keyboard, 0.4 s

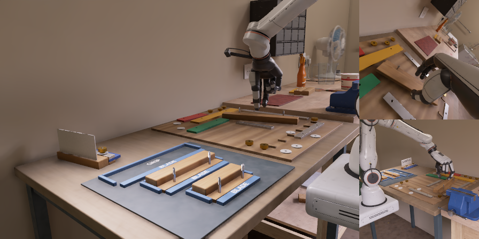R 309 236 1183, 0 100 -1, 47 1 88, 50, tips 22 31 177, 34 102 178, 9 102 177, -14 57 94, -30 55 84. Camera 317, -1 24 97, 100 4 0

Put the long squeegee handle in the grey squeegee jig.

> f2
